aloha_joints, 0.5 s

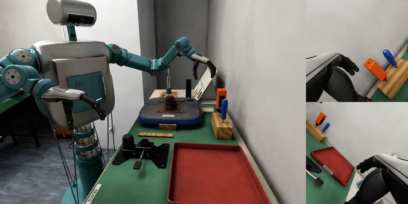R joints 38 58 -23 125 62 -59 13, 498 -219 267, 27 19 -94, 78 54 33, 96, tips 15 -12 123, 23 106 124, 6 106 125. L joints 49 56 -11 98 43 -84 26, 568 469 296, 15 3 -99, -95 -28 -15, 72, tips 15 -4 124, 21 -90 126, 4 -91 125. Torso joints 299. Base. Camera 1000 -465 492, -63 71 -32, 76 65 -5
[0.847, 0.971, -0.196, 1.707, 0.743, -1.474, 0.462, 0.75, 0.015, -0.004, 0.124, 0.021, -0.090, 0.126, 0.004, -0.091, 0.125, 0.672, 1.017, -0.397, 2.190, 1.086, -1.034, 0.220, 1.00, 0.015, -0.012, 0.123, 0.023, 0.106, 0.124, 0.006, 0.106, 0.125, 0.299, 0.000, 0.000, 0.000]

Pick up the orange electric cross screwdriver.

[1.262, 0.671, -0.448, 1.168, 0.475, -1.520, 0.498, 0.49, 0.015, -0.023, 0.124, 0.021, -0.078, 0.126, 0.004, -0.084, 0.125, 0.671, 1.018, -0.396, 2.190, 1.087, -1.033, 0.219, 1.00, 0.015, -0.012, 0.123, 0.023, 0.106, 0.124, 0.006, 0.106, 0.125, 0.299, 0.000, 0.000, 0.000]
